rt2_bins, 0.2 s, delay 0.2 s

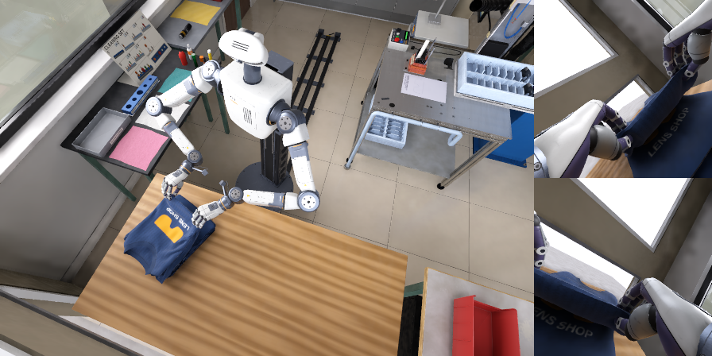R 588 -83 139, 69 12 -71, 72 -8 69, 6, tips 14 37 124, 22 57 125, 4 58 125, -13 54 123, -28 54 109. L 588 105 137, 64 -19 -75, -67 33 -66, 4, tips 19 -41 123, 21 -60 126, 4 -59 125, -13 -54 122, -27 -55 109. Base. Camera 703 627 1333, -36 -31 -88, -64 77 -1

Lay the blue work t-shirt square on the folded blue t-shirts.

0 122 128 118 127 124 128 255 128 128 128 128 128 128 128 128 128 128 128 128 128 128 128 121 128 119 127 124 128 255 128 128 128 128 128 128 128 128 128 128 128 128 128 128 128 128 128 128
